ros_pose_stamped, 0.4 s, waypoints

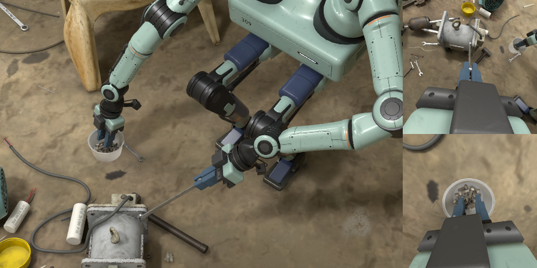R 331 -373 56, 16 -10 -98, -14 -99 8, 26. L 396 74 305, 48 -51 -72, -73 -69 0, 7. Camera 1221 717 1671, -52 -41 -75, -66 75 5
right_pose: {position: {x: 0.3308, y: -0.3733, z: 0.0563}, orientation: {x: 0.993, y: -0.066, z: 0.083, w: 0.043}}
right_gripper: {position: 0.0262}
left_pose: {position: {x: 0.3956, y: 0.0741, z: 0.3053}, orientation: {x: 0.852, y: -0.366, z: 0.344, w: 0.149}}
left_gripper: {position: 0.0072}

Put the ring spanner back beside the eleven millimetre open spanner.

right_pose: {position: {x: 0.3343, y: -0.3614, z: 0.1212}, orientation: {x: 0.994, y: -0.070, z: 0.080, w: 0.037}}
left_pose: {position: {x: 0.3980, y: 0.0815, z: 0.3094}, orientation: {x: 0.852, y: -0.365, z: 0.344, w: 0.149}}
left_gripper: {position: 0.0000}
